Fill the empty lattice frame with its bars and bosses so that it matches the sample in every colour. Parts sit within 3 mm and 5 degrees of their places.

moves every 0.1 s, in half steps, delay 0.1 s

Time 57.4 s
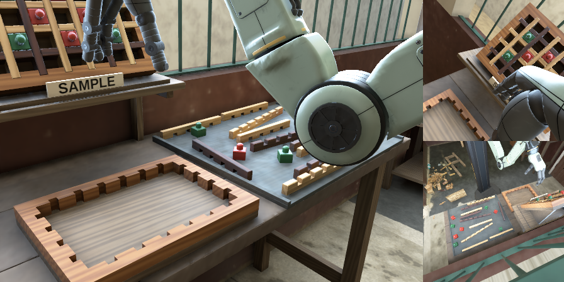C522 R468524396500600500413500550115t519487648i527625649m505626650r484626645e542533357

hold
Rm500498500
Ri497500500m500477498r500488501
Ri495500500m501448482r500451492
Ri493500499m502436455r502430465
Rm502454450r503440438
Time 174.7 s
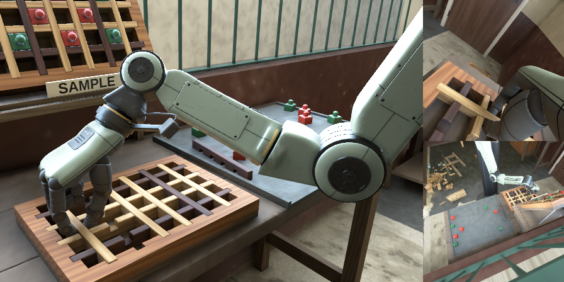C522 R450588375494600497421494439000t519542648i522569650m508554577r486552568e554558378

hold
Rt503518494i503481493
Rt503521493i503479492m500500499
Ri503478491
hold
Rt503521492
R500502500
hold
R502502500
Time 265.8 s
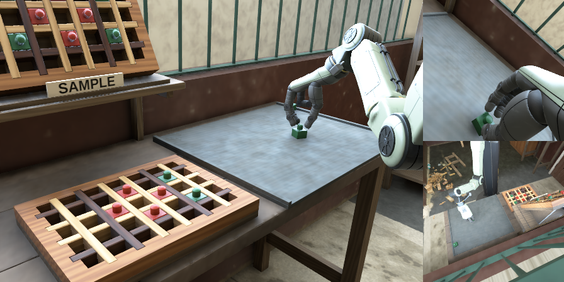C522 R567584500500600500426500567019t519537648i531575650m508576650r486548580e593560404

Rt500503500i500495500m500496500
Rt500504500i500495500m500496500
Ri500495500m500496500
Rt500504500i500494500m500496500
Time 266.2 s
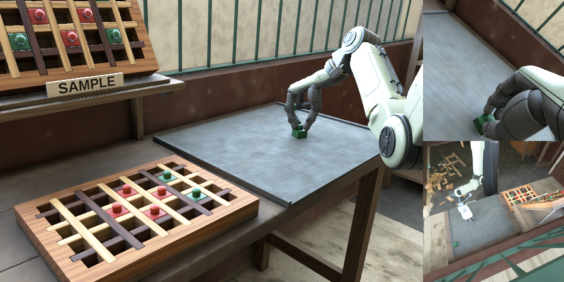C522 R567585500500600500426500567010t520541649i531569650m508571650r486548580e593560404

Rt500499500i500499500m500495500
Rm500498500
Rt500505499i499497499m500499499r500500499
R500498500t501510497i499495498r500500497
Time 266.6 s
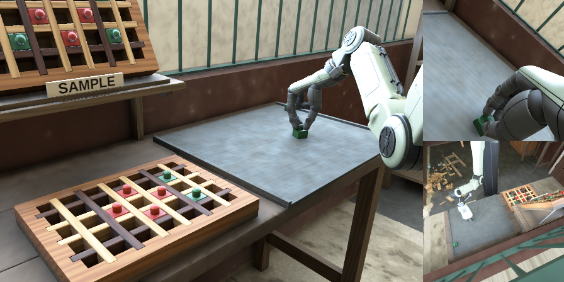C522 R567585500500600500426500567008t519540649i531567650m508568650r486548580e593560404

R500490500t501509498r500500496
R500466500t501507498m500498499r500500496
R497444497m500496499r500500496
R478436479498498500500r500500497
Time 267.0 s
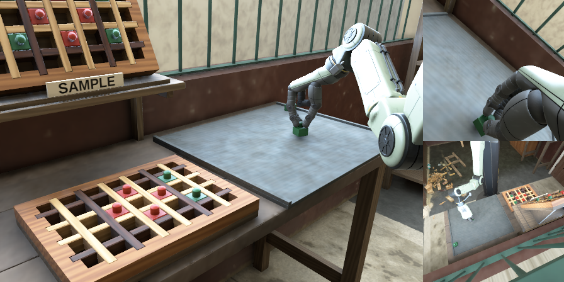C522 R567580500500600500426500567006t519543648i531566650m508569650r486548575e593559406

R454442458498494500500i499495499r500501497
R436462442500492500500t501508498m500496498r500501497
R427484430500492500500t501509498r500501497
R424496426498492500500r500501497
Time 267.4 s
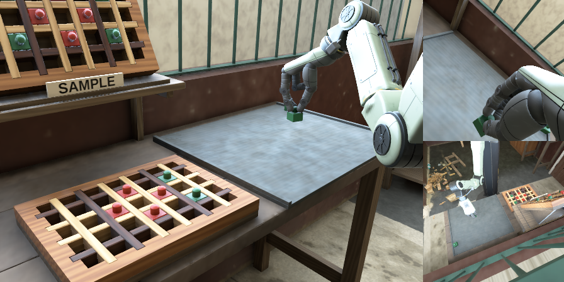C522 R556569490500600501423500564005t519543648i531566650m508568650r486549571e589560402

R422500427498492500500r500501497
R422500429498492500500i498495498r500501498
R422500429499492502500
R424500426500492502500r500501499
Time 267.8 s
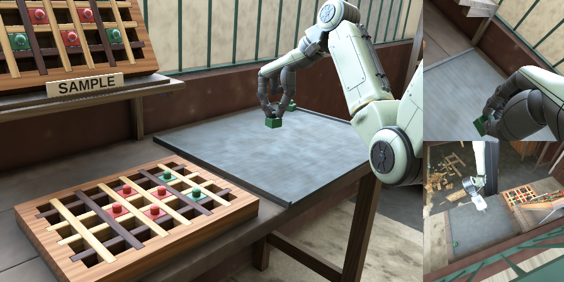C522 R538569474500600500419500559005t519543649i531566650m508568650r486550568e585563393

R424500426500492502500
R424500428499492502500
R424500428499492502500
R424500428498492500500
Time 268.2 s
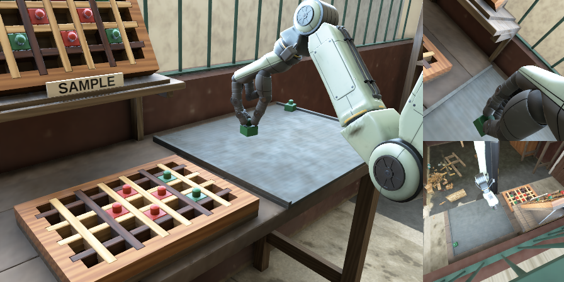C522 R521569457500600500416499554005t519543649i531566650m508568650r486551567e583564385

R424500428498492500500
R422500427499492502500
R422500427500492502500
R424500428500492502500
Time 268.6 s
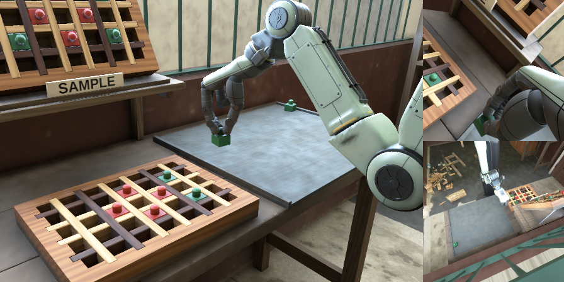C522 R504569441500600500413500549005t519543649i531566650m508568650r486551567e579565381

R424500428499492502500
R424500428499492502500
R424498428499492502500
R424498428499492502500
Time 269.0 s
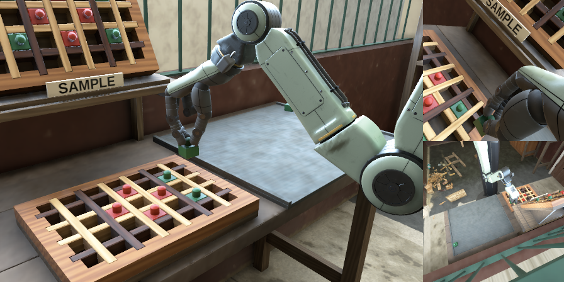C522 R487569425500600500410499544005t519543649i531566650m508568650r486551567e573564379

R424500428499490502500
R422500429499490502500
R422498429500492502500
R424498428500492502500
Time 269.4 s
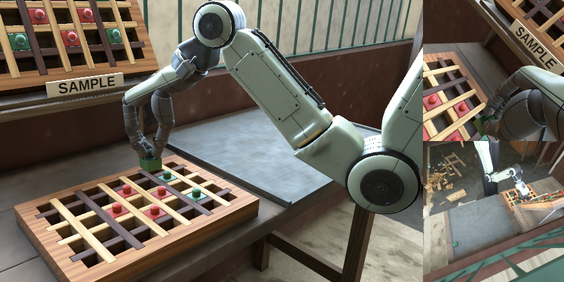C522 R469569408499600500407499538005t519543649i531566650m508568650r486551567e564562377

R424502428499492502500
R427508432499492502500
R432516437499494502500
R451526455500496502500
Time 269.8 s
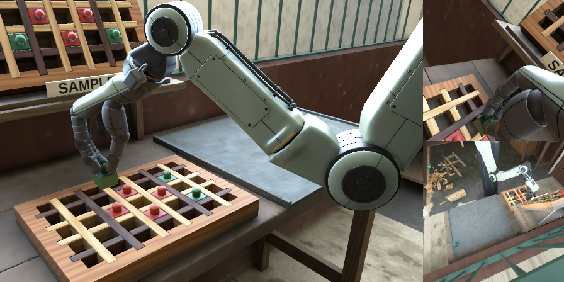C522 R453570392499600500405499532005t519543649i531566650m508568650r486551567e554559374

R473530474500496502500
R490520492
R498506500
Rt502507498i500496499
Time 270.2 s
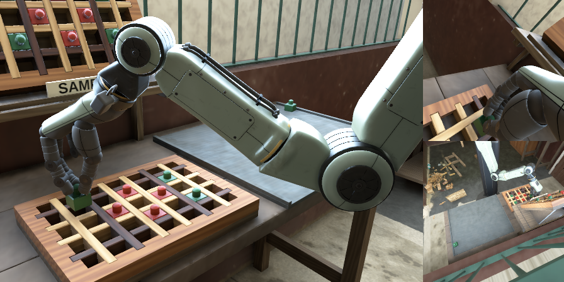C522 R447575387499600500405499530005t519543649i531566650m508568650r486551567e553558373

Rt502506498m500497498
Rr500500501
hold
R502500501
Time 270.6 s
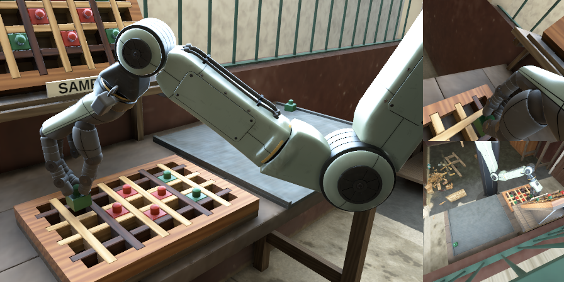C522 R447575387498600500405498530005t520543649i532566651m508568649r486551568e554558373

R502498501
hold
hold
hold
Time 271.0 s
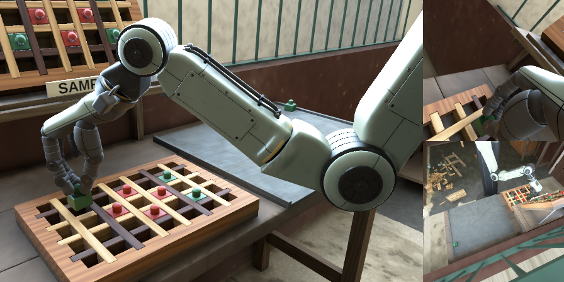C522 R447575388498600500405498530005t520543649i532566651m508568649r486551568e554558373

R500506502495504503500
R499512504491506506500
R501516504
R500520500499502502500
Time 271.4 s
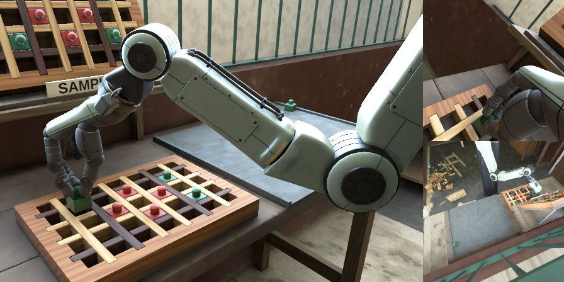C522 R447577388495600496406497533005t520543649i532566651m508568649r486551568e556559373

R500524500
R502526500500500500500
R500520500
R500514500
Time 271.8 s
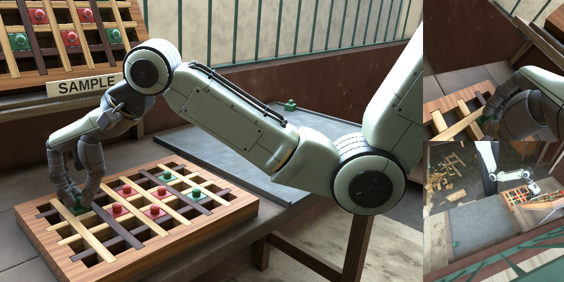C522 R447582388495600496406497534005t520542649i532566651m508568649r486551568e558560373

Rm500498500r500500501
R500502500
hold
hold
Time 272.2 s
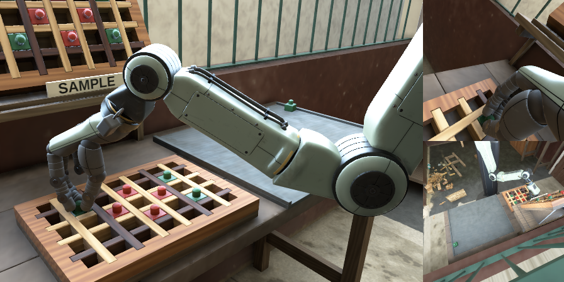C522 R447583388495600496406496534005t520542649i532566651m508568650r486551569e558560373

R500498500t501505499i499497499
Rt500502500i500499500m500499500
R500498500t500499500i500501500m500501500
R500498500
R500496500t500499500i500501500m500501500
R502492501t500499500i500501500m500501500
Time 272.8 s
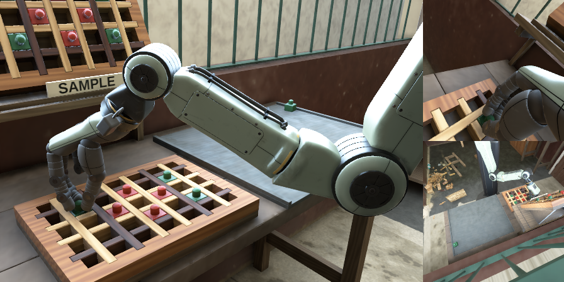C522 R447583388495600496406496534008t520541649i532567651m508569650r486551569e558560373

R513476509500502500500t500497500i500503500m500504500
R530462519500506500500t500494500i499508500m500507500r500499503
R553468538500510498500t500491500i499513500m500509500r500498506
R574480556500512498500i499510499m500507500r500499506
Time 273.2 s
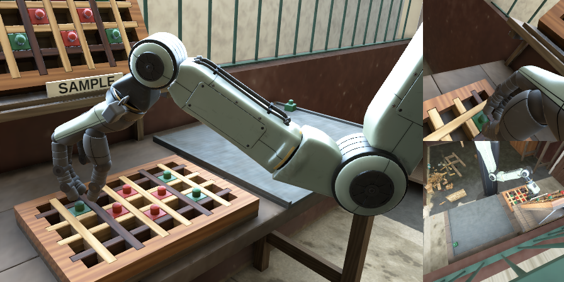C522 R451577391494600496407496536018t520537649i531573651m508575650r486551571e561561374

R580490564500514498500t500497500r500499506
R581498568500516498500r500499505
R578502571501516498500
R576502573501514498500
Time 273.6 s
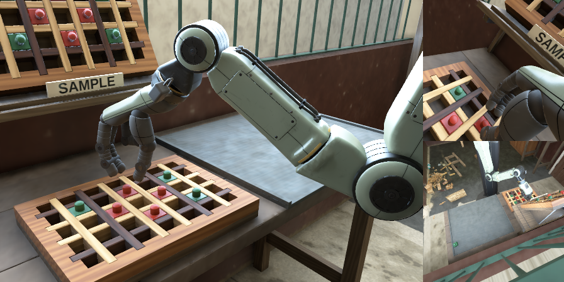C522 R469575406494600496412497547029t520532649i531580650m508580650r486549579e572564375

R575500576501514498500
R571500577501516498500
R568502580501516498500
R566502582501516498500
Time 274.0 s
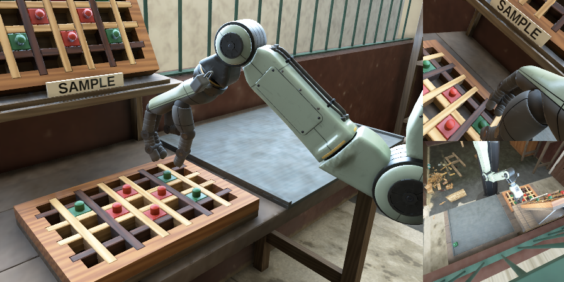C522 R485575423495600497417497556029t520532649i531580650m508580650r486549579e580565376

R564500583501516498500
R563500585501514498500
R561502586501514498500
R559500586501516498500
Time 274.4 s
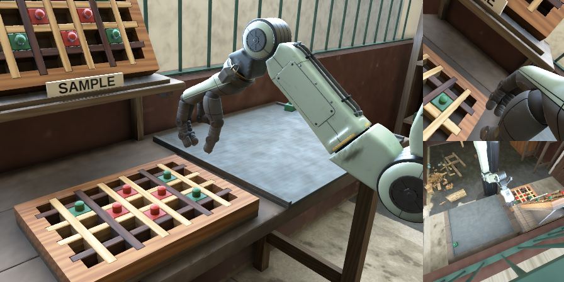C522 R500575441495600498424498565029t520532649i531580650m508580650r486549579e582565378

R558500589501516498500
R556500589501516498500
R554500590501516498500
R554500590501516498500
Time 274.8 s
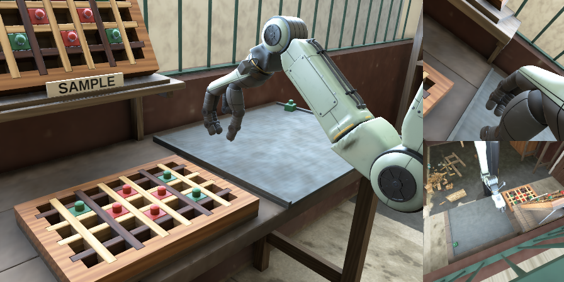C522 R513575461496600499433498574029t520532649i531580650m508580650r486549579e581564385

R552500592501516498500
R552500592501514498500
R550500591501514498500
R550500591501516498500
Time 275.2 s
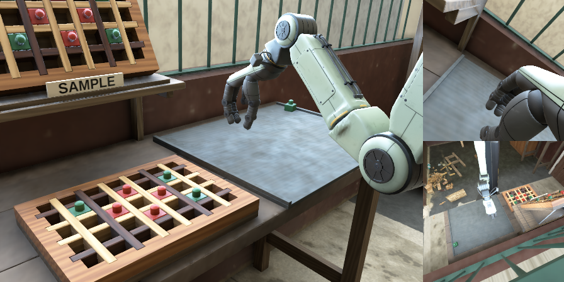C522 R525575481497600499441499581029t520532649i531580650m508580650r486549579e580562396

R550500592501516498500
R548500593502516500500
R548500593502516500500
R550498592503516497500
